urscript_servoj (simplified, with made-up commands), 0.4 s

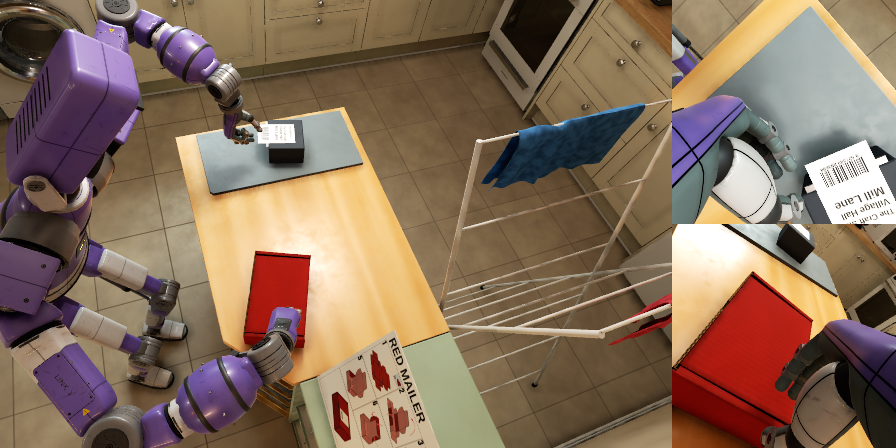R joints 89 43 -61 90 96 -70 -54, 534 -112 917, 11 2 -99, 0 100 2, 36, tips 15 22 124, 21 72 125, 4 73 126, -12 73 122. L joints 81 109 -67 129 85 -67 -134, 343 456 948, 68 26 -69, 63 27 73, 22, tips 16 -30 123, 23 -66 125, 6 -67 125, -10 -40 65. Torso joints 417. Base. Camera 580 -431 1986, 3 51 -86, 99 12 11
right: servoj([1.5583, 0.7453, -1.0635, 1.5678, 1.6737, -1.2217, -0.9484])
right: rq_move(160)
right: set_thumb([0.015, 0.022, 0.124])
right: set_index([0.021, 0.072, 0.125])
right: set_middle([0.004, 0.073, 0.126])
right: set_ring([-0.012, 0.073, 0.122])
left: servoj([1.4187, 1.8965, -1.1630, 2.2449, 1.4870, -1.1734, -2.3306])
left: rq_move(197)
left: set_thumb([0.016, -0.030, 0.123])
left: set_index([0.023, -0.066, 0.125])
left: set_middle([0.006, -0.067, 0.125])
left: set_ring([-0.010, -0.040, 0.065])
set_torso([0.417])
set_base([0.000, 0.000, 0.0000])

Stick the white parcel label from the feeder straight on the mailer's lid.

right: servoj([1.5584, 0.7447, -1.0642, 1.5679, 1.6712, -1.2212, -0.9458])
right: rq_move(159)
right: set_index([0.021, 0.073, 0.126])
right: set_ring([-0.013, 0.073, 0.122])
left: servoj([1.3986, 2.0793, -1.3569, 2.2259, 1.4623, -0.8685, -2.6496])
left: rq_move(187)
left: set_thumb([0.015, -0.027, 0.124])
left: set_index([0.023, -0.067, 0.125])
left: set_middle([0.006, -0.068, 0.125])
left: set_ring([-0.010, -0.040, 0.066])
